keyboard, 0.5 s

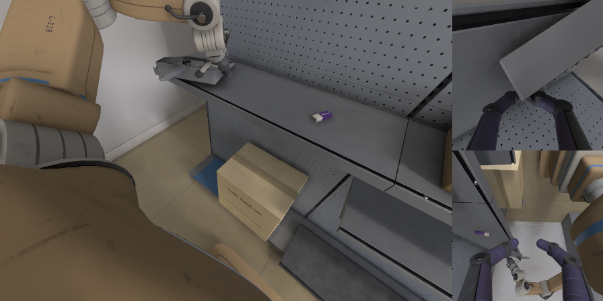R 303 195 82, -52 71 48, -67 0 -74, 30, tips 0 -24 146, 0 23 146. L -18 261 627, 9 65 76, -72 -49 50, 0, tips 0 7 145, 0 -10 146. Camera 1275, 0 76 66, 100 0 0

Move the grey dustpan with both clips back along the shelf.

L> f13 j1
